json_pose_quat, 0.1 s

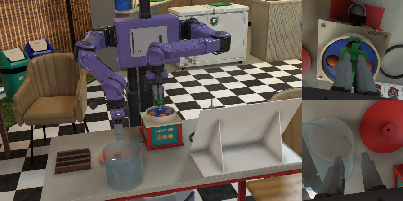R 664 -239 158, 0 0 -100, -100 1 0, 30. L 423 -27 208, 0 0 -100, 1 100 0, 11. Base. Camera 1896 -327 770, -92 17 -36, 20 98 -5
{"right": {"position": [0.664, -0.239, 0.158], "rotation": [0.002, -0.703, 0.712, -0.001], "gripper": 0.030}, "left": {"position": [0.423, -0.027, 0.208], "rotation": [0.002, -0.005, -1.000, 0.002], "gripper": 0.011}, "base": [0.000, 0.000, 0.000]}

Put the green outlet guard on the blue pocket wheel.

{"right": {"position": [0.664, -0.239, 0.159]}, "left": {"position": [0.423, -0.027, 0.207], "rotation": [0.001, -0.005, -1.000, 0.003], "gripper": 0.000}}
